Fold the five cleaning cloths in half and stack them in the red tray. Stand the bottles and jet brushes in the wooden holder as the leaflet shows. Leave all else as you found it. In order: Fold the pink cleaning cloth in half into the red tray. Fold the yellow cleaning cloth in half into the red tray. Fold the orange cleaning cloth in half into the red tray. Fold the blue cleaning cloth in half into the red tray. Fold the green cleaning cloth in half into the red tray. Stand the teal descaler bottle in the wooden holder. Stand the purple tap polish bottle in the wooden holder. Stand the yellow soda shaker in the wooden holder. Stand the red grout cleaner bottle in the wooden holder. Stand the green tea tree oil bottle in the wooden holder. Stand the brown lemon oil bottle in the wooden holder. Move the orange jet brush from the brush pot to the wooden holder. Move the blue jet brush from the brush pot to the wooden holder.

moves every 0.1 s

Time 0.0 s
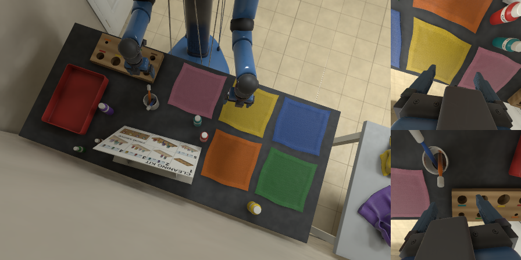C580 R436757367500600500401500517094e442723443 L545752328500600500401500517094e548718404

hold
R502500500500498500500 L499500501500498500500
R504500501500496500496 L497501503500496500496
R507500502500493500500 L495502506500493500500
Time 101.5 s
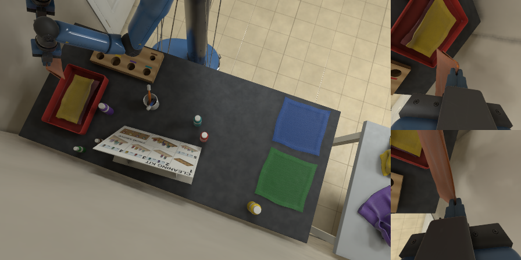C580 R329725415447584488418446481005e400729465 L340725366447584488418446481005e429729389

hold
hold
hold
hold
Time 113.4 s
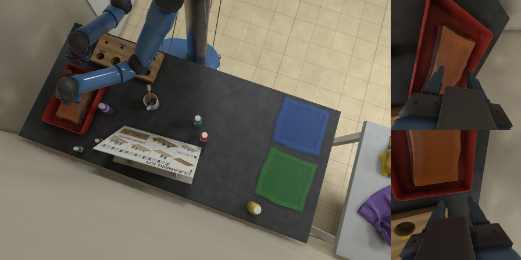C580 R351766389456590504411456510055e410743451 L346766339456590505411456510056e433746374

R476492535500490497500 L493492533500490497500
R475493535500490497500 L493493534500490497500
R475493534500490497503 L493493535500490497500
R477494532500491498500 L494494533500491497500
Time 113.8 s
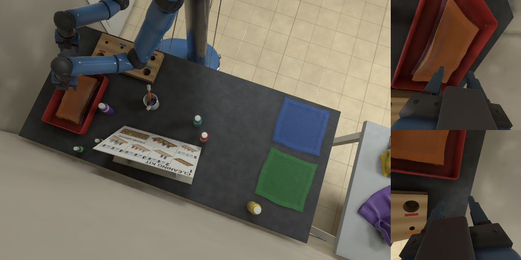C580 R340763405461592497408461495058e405748461 L343762355460592498408460496056e431748382

R480495528500492498500 L494495529500492497503
R485497521501494498500 L496497523501493498500
R489497514501496499500 L497497516501495499500
R494498507 L499499508
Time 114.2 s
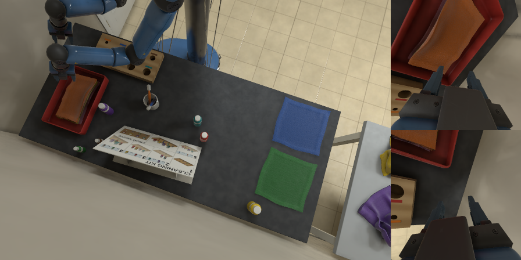C580 R334761413463593495408463487058e402749466 L341761364463593495408463487059e429747387

R499499502500499500500
hold
hold
R500500500
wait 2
L500499500
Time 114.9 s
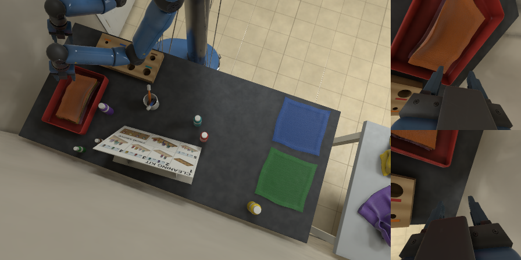C580 R334761413463593494408463487058e402749467 L341761364463593495408463487059e429747387

R500495500e500495500 L500495500e499495500
R500487500e500487500 L500487500e500487500
R500479500e500480500 L500479500e499481500
R501475501e499478499 L501474500e498478500
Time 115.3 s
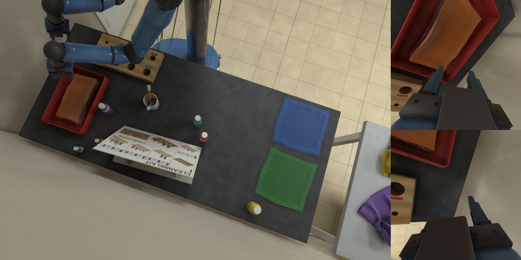C580 R334756413463593494408463487058e402744466 L341756364463593495408463487059e428742387

R501474501e499478498 L501474500e498478500
R500477500e499479499 L500477500e499479500
R500480500e500480500 L500480500e500480500
R500484500e501481501 L500484500e501481501
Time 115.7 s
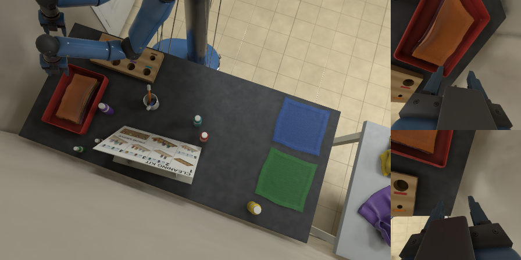C580 R334745413463593494408463487058e401734466 L341745364463593495408463487059e428733387

R500490500e502485502 L500490500e503485501
hold
hold
hold
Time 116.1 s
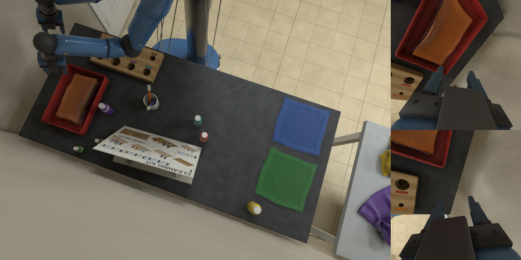C580 R334743414463593494408463487058e402731467 L341743364463593495408463487059e429729387

hold
hold
hold
B498502502
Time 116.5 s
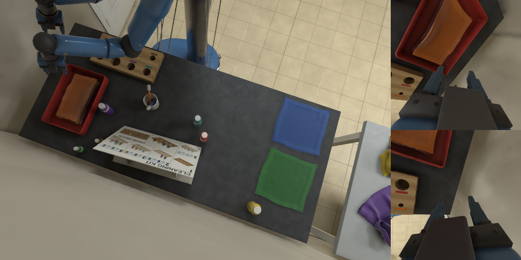C580 R334743413463593494408463487058e402731467 L341743364463593495408463487059e429729387

B496506505
B493509507
B491512510
B489515513
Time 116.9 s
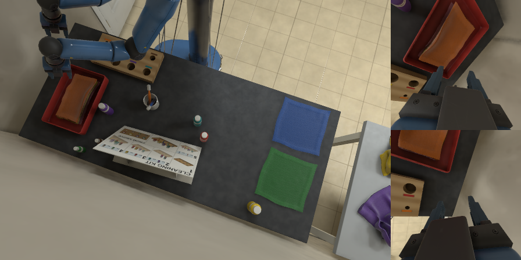C580 R339743408463593494408463485058e406731463 L347743359464593494408463485059e434729384

L502499500 B487518515
B485520516
B483523518
B481525521
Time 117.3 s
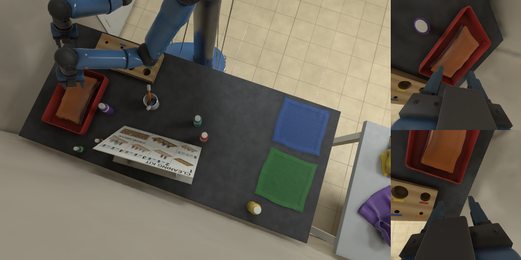C580 R353743394464593491409463480058e415731454 L364743345464593492409463480059e448729377

B479528523
B477530525
B476532527
B474534529
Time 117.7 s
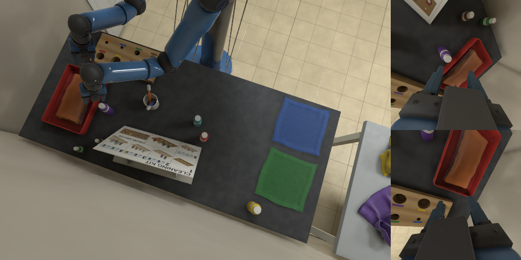C580 R371743378464593489411463473058e430731441 L386743331465593489411463473059e469729367

B473536530
B471537532
B470539533
B469540534
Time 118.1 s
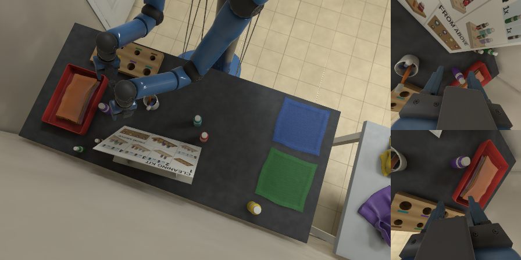C580 R402743356466593485415463463058e451731427 L422743310466593485415463464059e496729357

B468541535
B467542536
B466544537
B466544537
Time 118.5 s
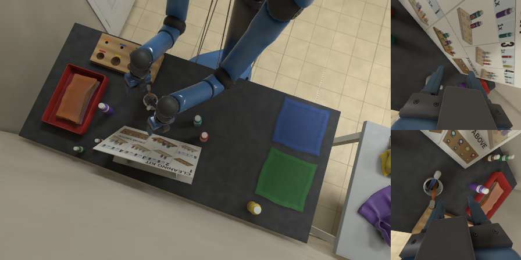C580 R436743337468593481419463454058e476731413 L461743294468593482419463454059e529729349

B466544537
B466544538
B465545538
B465545538
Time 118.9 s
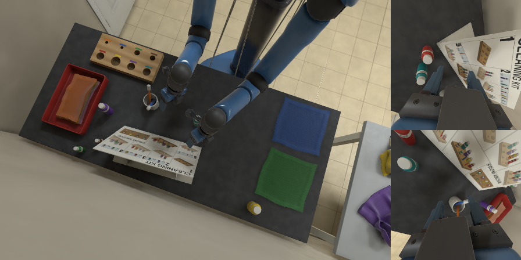C580 R468743324470593478425463446058e504731402 L497743283470593479424463446059e564729344

B466544537
B467543537
B467543536
B467542535
